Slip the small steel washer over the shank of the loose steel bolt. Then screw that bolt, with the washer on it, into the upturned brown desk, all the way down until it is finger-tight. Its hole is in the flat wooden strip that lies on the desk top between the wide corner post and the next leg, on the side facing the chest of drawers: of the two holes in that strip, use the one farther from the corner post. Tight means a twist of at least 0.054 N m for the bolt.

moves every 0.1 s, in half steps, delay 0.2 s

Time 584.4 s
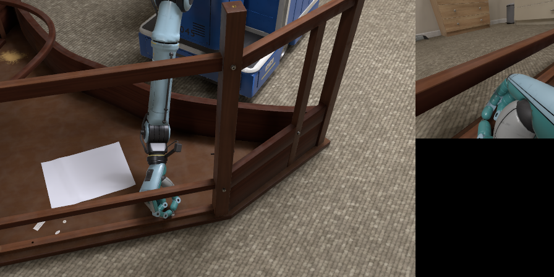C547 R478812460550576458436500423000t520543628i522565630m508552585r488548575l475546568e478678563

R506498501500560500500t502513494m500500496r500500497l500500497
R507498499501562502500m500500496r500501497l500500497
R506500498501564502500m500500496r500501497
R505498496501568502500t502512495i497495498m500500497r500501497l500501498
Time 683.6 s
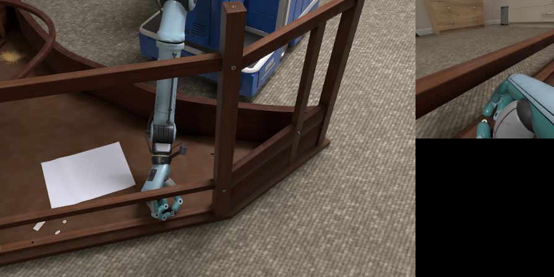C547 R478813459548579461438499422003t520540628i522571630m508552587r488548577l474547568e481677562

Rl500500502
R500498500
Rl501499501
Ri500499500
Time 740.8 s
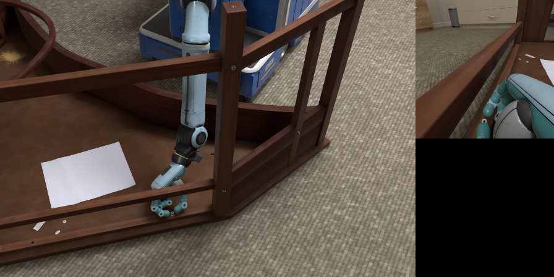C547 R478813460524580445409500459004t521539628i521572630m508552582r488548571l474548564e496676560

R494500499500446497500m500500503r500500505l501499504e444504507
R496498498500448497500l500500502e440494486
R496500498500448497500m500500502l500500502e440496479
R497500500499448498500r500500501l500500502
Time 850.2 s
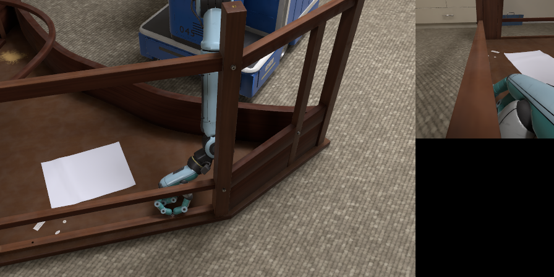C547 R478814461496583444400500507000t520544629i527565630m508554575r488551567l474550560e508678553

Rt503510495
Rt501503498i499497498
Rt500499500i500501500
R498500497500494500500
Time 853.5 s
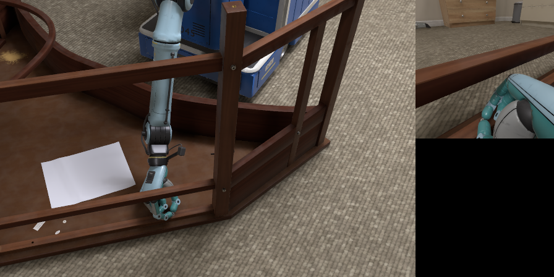C547 R478814460546583468443500418000t520544628i522566630m508552584r489548575l475547568e479676561

R504498502500550500500m500500496r499500497l500500497e553492496
R504500502500552500500t502513493m500500496r499501497l500500497
R504500502501556502500r500501497
R506500501501560502500m500500497r500501497l500501497
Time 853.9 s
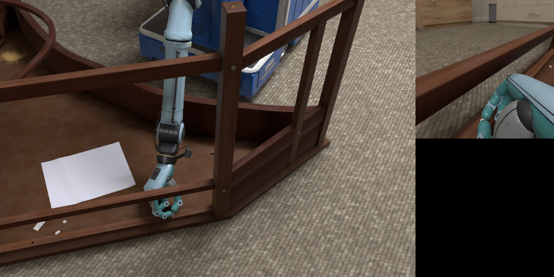C547 R478814460537583457424501435000t520544628i522565630m508552580r488548571l475548564e486676563

R506500501501564502500
R506500501501570502500m500501498r499501498
R506498501501572502500m500501498r499502499l500501499
R506498501501570502500
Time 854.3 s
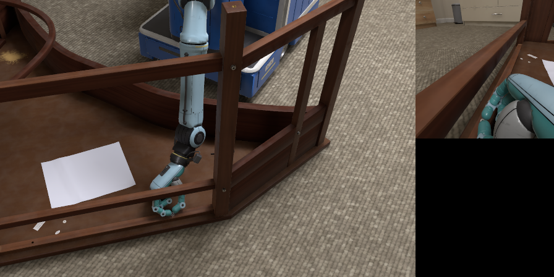C547 R478814460520582447406501465000t520544628i522565630m508552576r488549568l474549561e495674557

R506500501501560502500
R504500499503540500500r500501499
hold
hold
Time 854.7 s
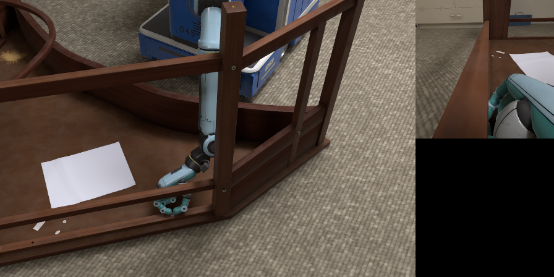C547 R478814461499583444400500502000t520544628i522565630m508553574r488550567l474550561e506676553

R499500498500502500500
hold
Rt503512494
Rt501506497i501495497
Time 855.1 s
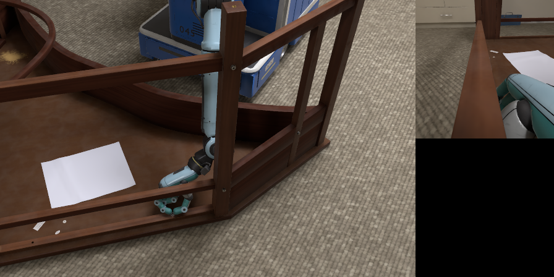C547 R478814461496583444400500508000t520544628i522565630m508553574r488551567l474550560e508678553

Rt500499500i500500501
Ri500501500
R499500498500498500500t500499500
R497500500500482500500t500499500i500502500
R496498498498458501500t500498500i500502500e468480508
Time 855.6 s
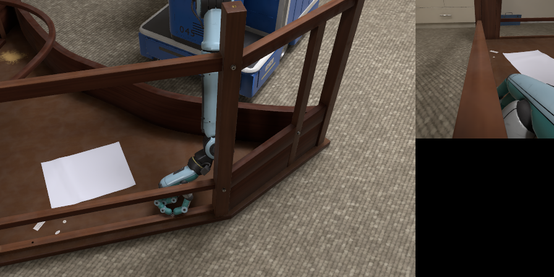C547 R478814460496583444400500508000t520543628i522565631m508553574r488551567l474550560e508678553

R493500498500438500500t500496500i499504500e448476518
R494500499500430500500
R496500501502432499500i499504500m500499503r500499502l500499502
R496500501499436498500t501501500m500498508r501496504l501497504
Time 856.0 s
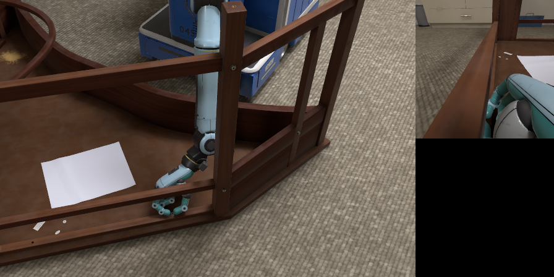C547 R477814460509583445401500484003t520540628i522569630m508553574r488551567l474550560e504676554

R496500498499440498500m499499510r500498507l501498506
R496500498499442498500i500500499r500499505l501499504
R496500498499444498500m500500503r500500503e447516532
R494500499499448498500m500500503r500500502l500500502e445508511
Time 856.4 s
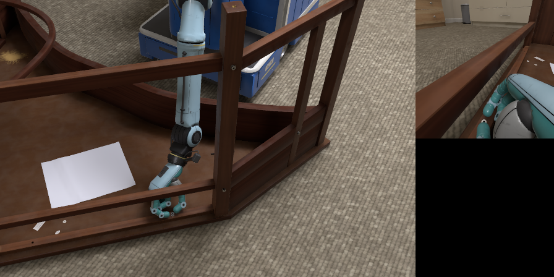C547 R478814460528583452414500450004t520540628i521572631m508551583r488548572l474547565e493675560

R494500499500450500500r500500502e444498488
R497500500502450499500m500500503r500500502l500500502e444494478
R497500500502458499500r500500503l500500502e453496479
R500500500500474497500e468498485
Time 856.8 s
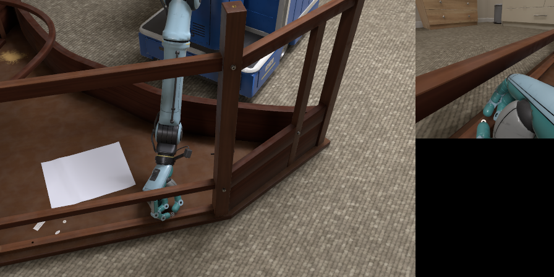C547 R478814460540583462432499426003t521540628i521572630m508551587r488548575l474547568e485677563

R500500503m500501501r500500502l501500502e484500492
hold
hold
hold
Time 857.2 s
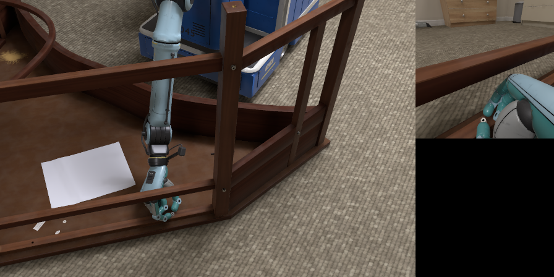C547 R478814460546583469444500417004t521540628i521572630m508552588r488548578l475547570e479676560

Rt500502500i500498500
Rt500505499i501495500
hold
Rt500504500i501495500
R502500499500502500500t500498500i500495500
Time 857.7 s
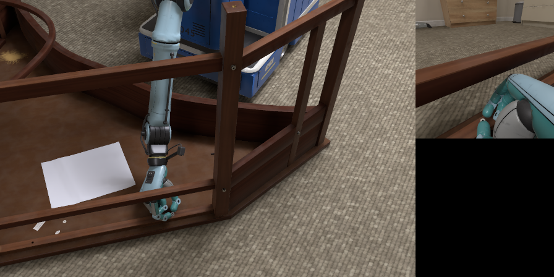C547 R478814460547583469444500417000t521543628i522569630m508552589r488548578l475547571e479676560

Rt500498500i500495500
Rt500502498i500498498m500500499
R501500502500504500500t501508497i501495496m500500497r500501497l500500498
R501500502500518500500t501512495i502491494m500500496r500500496l500500497
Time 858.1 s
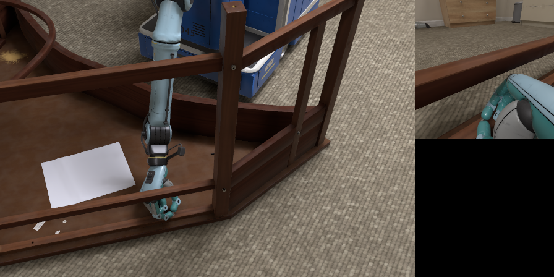C547 R478814460546583469444500417000t520542628i522565631m508552589r488548578l475547571e479676560

R501500502500534500500i502489493m500500496l501500497
R502500503500546500500t501512494m500500496r500500497l501501497
R504500502500550500500m500500496r500500497l501501497e552492497
R504500502500552500500t502512494m500500496r500500497l500500497
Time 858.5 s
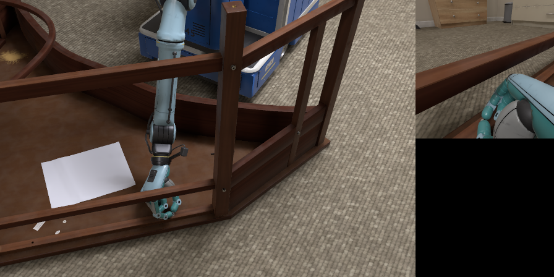C547 R478814460543583463434500425000t520543628i522565630m508552584r489548575l475547567e481676561

R504500502501556502500m500500496r500501497l500500497
R504500502501560502500m500500496r499501497
R504500502501564502500m500500497r499501497l500501497
R506500501501570502500m500501497r499501497
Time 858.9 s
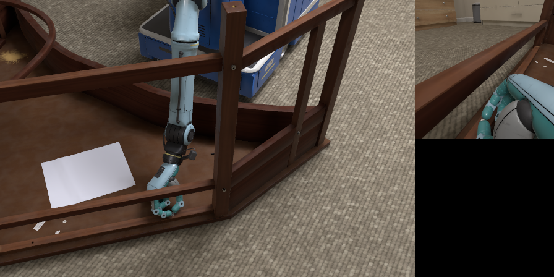C547 R478814460530582452415501448000t520543628i522565630m508552579r489548571l475548564e490674560

R506500501501572502500
R506500501501570502500r500502498l500501499
R506500501501562502500
R504500499501542502500
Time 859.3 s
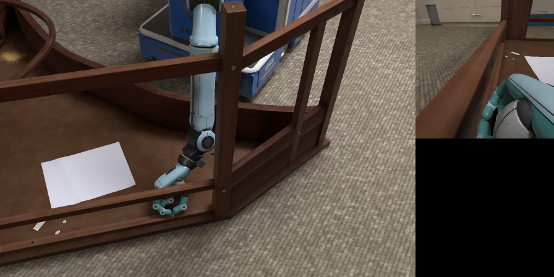C547 R478814460509582444401501485000t520543628i522565630m508553575r488549567l474549561e501674554

hold
hold
hold
R499500498
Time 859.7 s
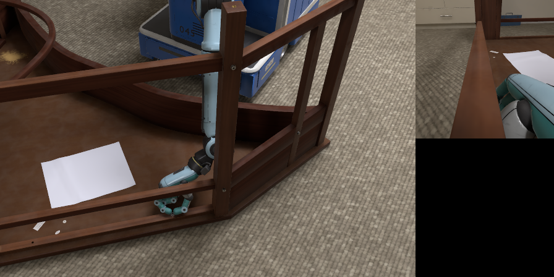C547 R478814461496583444400500508000t520543628i522565630m508553575r488551567l474549561e508678553

Ri502490494
Rt501506497i501495497
Rt500499500i500499500
R499500498500498500500i500501500
Rt500499500
R499498498500482500500t500499500i500502500
R496498498500460500500t500498500i500502500e467476506
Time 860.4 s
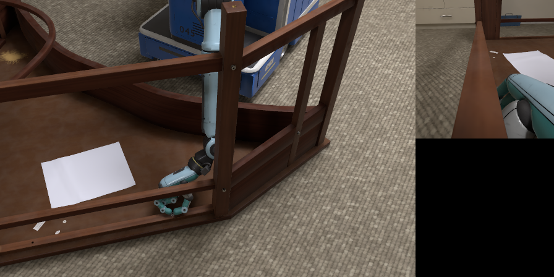C547 R478814460496583444400500508000t520542628i522565630m508553575r488551567l474549561e508678553

R493498498500438500500t500497500i499505500m500499505r500500503l500498504
R493502501502430499500t500499500m500498508r500498504
R496502501502432499500m499498509r500498508l501497504
R497502502500436497500m499500507l501499505
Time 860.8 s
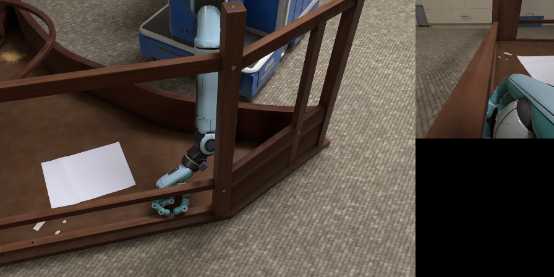C547 R477814460508583445401499484003t520540628i522569630m508552578r488550568l474548563e504675554

R496500501499440498500r500500504
R496500501499442498500m500500503r500500502l500501503
R496500498499446498500m500501502r500500502l501500502
R494500499499448498500r500500502l501500502e449516526
